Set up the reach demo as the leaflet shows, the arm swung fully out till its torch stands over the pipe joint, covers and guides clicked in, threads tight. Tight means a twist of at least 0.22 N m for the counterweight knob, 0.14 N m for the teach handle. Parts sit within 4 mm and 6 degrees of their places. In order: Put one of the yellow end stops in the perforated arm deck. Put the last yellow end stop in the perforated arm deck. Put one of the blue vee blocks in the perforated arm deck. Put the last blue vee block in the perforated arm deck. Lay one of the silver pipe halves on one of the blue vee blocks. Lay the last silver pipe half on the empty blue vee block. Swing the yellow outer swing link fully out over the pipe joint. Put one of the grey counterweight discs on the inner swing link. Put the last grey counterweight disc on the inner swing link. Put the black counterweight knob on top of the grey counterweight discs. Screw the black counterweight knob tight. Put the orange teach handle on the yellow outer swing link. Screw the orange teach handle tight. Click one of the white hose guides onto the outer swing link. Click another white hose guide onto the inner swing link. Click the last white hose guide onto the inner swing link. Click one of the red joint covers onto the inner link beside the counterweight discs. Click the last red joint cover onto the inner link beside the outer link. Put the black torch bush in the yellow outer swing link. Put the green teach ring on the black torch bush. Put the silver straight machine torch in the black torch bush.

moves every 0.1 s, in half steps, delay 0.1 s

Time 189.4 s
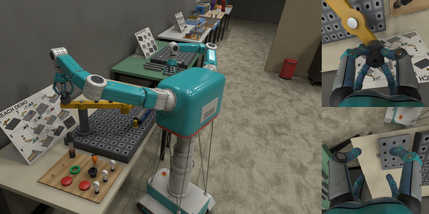C530 R535673680500600500405500470080t500453623i547500623m500547623r453500623e605625693 L381654531500600500524500403037t500524623i525500623m500474623r475500623e434619487

L502498504499596502500t500485494i481498492m501520491r519498492
L502498504499606502500i481498492m501520491r519498492
L502498504500608500500i481498492m501520491r519498491
L503498502500610500500i481498492m501520491r519498491
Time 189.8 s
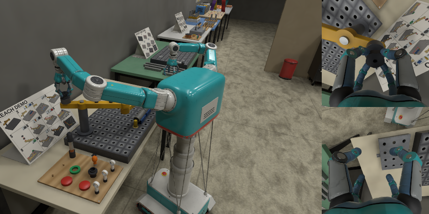C530 R535673680500600500405500470080t500453623i547500623m500547623r453500623e605625693 L380654531499600500458500409036t500524623i525500623m500474623r475500623e434620487

L503498502500610500500i481498492m501520491r519498491
L503498502499608502500i481498492m501520491r519498492
L503498502499608502500i481499492m501520491r519499492
L503498502498608499500i481499492r519499492
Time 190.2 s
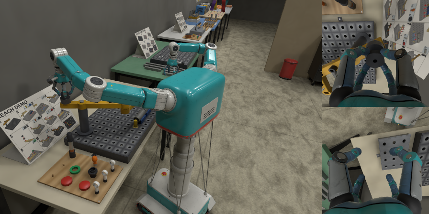C530 R535673680500600500405500470080t500453623i547500623m500547623r453500623e605625693 L380654532499600500406499466036t500524623i525500623m500475622r475500623e434621487

L503498502498608499500i481499492r519499492e500498503
L504496501499610502500i481499492r519499492
L504496501499610502500i481499492r519499492
L504498501500608500500i481499492m501520492r519499492
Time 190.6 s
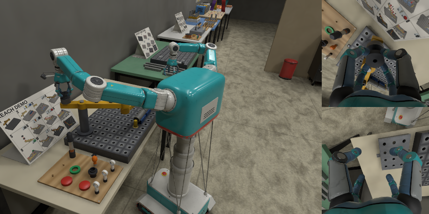C530 R535673680500600500405500470080t500453623i547500623m500547623r453500623e605625693 L380654532499600500410499544036t500524623i525500623m500475622r475500622e434621487

L504496501498608499500i481499492r519499492
L503496500497608500500i480499492m501520492r518499492
L503496500499608502500i480499492m501520491r518499492
L503496500500608500500i480499492m501521491r519499492
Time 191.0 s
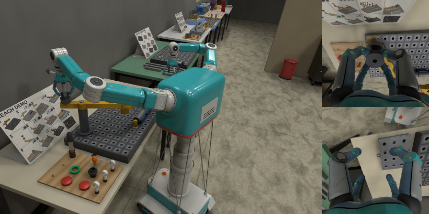C530 R535673680500600500405500470080t500453623i547500623m500547623r453500623e605625693 L380654532499600500468500595036t500523623i525500623m500474623r475500622e434622487

L503496500498608499500t500490496i486499495m501515494r513499495
L503496500497608500500i486499494m501515494r513499495
L503496500499606502500i486499494m501515494r513499495
L501496498500606500500i486499494m501515494r513499495
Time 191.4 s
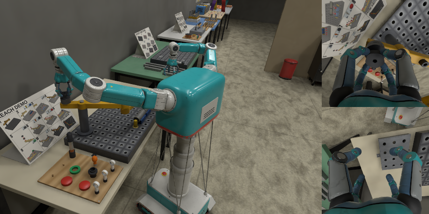C530 R535673680500600500405500470080t500453623i547500623m500547623r453500623e605625693 L381654532500600500545500589037t500524623i525500623m500474623r475500623e433623487

L501496498500608500500i486499495m501515494r513499495e500498500
L501496498499608502500i486499495m501515494r513499495
L500496500499606502500i486499495m501515494r513499495
L500496500499606502500t500489495i485499494m501516493r514499494
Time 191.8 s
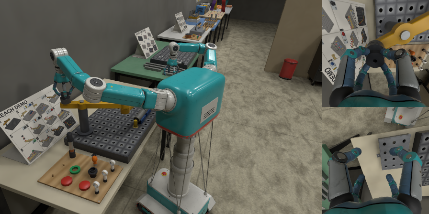C530 R535673680500600500405500470080t500453623i547500623m500547623r453500623e605625693 L381654532500600500595500531037t500524623i525500623m500474623r475500623e433623487

L500496500499608502500i485499494m501516493r514499494
L500496500499608502500t500487495i483499493m501518493r517499493
L502496501499584502500t500486495i481499492m501519492r518499493
L502496501500542500500t500485494i481499491m501520491r519499492
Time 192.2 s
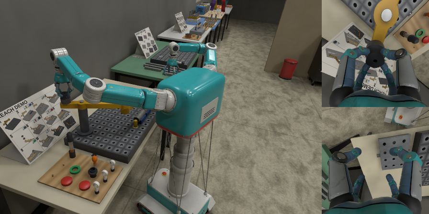C530 R535673680500600500405500470080t500453623i547500623m500547623r453500623e605625693 L381654532500600500590500456036t500524623i525500623m500474623r475500623e433623487

Li481499492m501520491r519499492
Li481499492m501520491r519499492
Li481499492m501520491r519499492
Lt500493497i490499496m501511496r510499496
L500494503t500501500i499500500m500501500r501500500
L500494503502474501500t500502500i501500500m500499500r499500500
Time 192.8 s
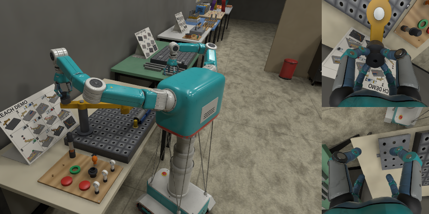C530 R535673680500600500405500470080t500453623i547500623m500547623r453500623e605625693 L381654532500600500584500447037t500524623i525500623m500474623r475500623e433623487

L502494501502430501500t500502500i503500500m500497500r498500500
L501494498500398500500t500503500i504500500m500496500r497500500
L501496498501388498500t500506500i506500500m500494500r495500500e503492500
L501496498503388500500m500496500
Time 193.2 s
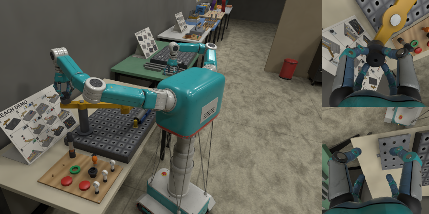C530 R535673680500600500405500470080t500453623i547500623m500547623r453500623e605625693 L381654532500600500600500498044t500528624i528500623m500471623r471500623e433623487

L501496498502388501500m500498500r498500500
L501498498500388500500
L501496498501388498500i501500500
L501496498503388500500
